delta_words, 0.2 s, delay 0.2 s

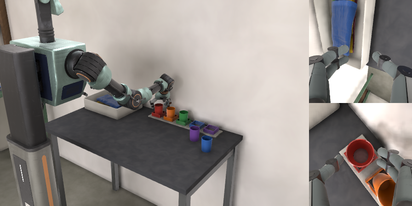R 26 767 1808, -16 85 50, 96 0 30, 66, tips 0 -42 145, 12 41 147, -12 40 147. L -412 677 1848, 34 86 37, -52 50 -69, 46, tips 0 32 145, 12 -31 146, -12 -31 147. Base. Camera 844, 0 38 92, 100 1 0

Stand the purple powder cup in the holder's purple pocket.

R right 4 up 24 near 15 ccw 1 open 1t500500500i500500500m500500500 L right 0 tipaway 0 close 1t500500500i500500500m500501500 B500500500
